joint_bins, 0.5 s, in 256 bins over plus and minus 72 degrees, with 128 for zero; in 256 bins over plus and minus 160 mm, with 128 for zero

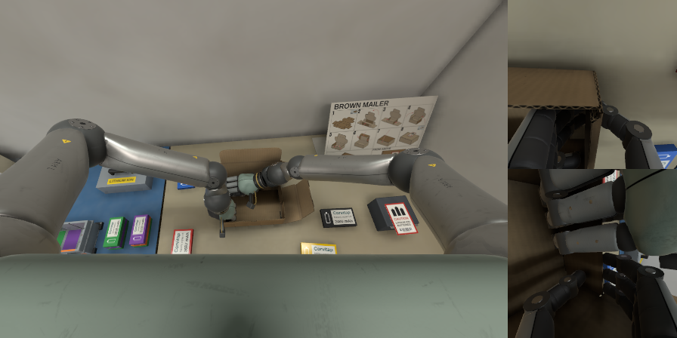R joints 55 24 -105 81 -15 11 44, 441 104 73, -4 80 -59, -4 59 81, 21, tips 0 -18 145, 23 21 147, 0 20 147, -23 20 147. L joints 67 24 -118 105 -60 -37 81, 368 117 33, 12 6 -99, -4 100 6, 6, tips 0 9 146, 23 -15 149, 0 -14 148, -23 -14 148. Torso joints 904. Base. Head 0 60. Camera 120 0 814, 50 0 -87, 0 -100 0

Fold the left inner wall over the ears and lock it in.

127 127 128 125 128 130 127 18 128 128 128 128 122 126 128 122 127 128 123 127 128 128 128 128 128 128 128 0 128 128 128 128 128 128 128 128 128 128 128 128 128 128 128 128 128 128
